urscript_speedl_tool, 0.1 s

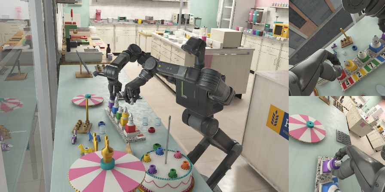R -173 611 1619, 0 100 0, 10 0 99, 31, tips 15 23 124, 24 69 125, 6 70 125, -10 43 56, -22 42 51. L -43 534 1369, 0 100 0, 96 0 26, 13, tips 15 -32 124, 23 -59 125, 7 -62 125, -10 -43 56, -22 -42 50. Base. Camera 724, 2 35 94, 100 -5 0

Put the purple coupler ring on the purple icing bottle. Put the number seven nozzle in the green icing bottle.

speedl(in_tool([0.006, 0.003, 0.012, -0.01, 0.05, 0.79]), a=5) # right
rq_move(212) # right
set_thumb([-0.004, -0.058, 0.028]) # right
set_index([0.001, 0.016, 0.008]) # right
set_middle([0.005, 0.028, 0.017]) # right
set_ring([0.000, 0.000, 0.000]) # right
set_little([0.000, 0.000, 0.000]) # right
speedl(in_tool([0.003, -0.001, 0.000, 0.00, 0.00, 0.00]), a=5) # left
rq_move(255) # left
set_thumb([0.000, 0.000, 0.000]) # left
set_index([0.000, 0.000, 0.000]) # left
set_middle([0.000, 0.000, 0.000]) # left
set_ring([0.000, 0.000, 0.000]) # left
set_little([0.000, 0.000, 0.000]) # left
set_base([0.000, 0.000, 0.00])
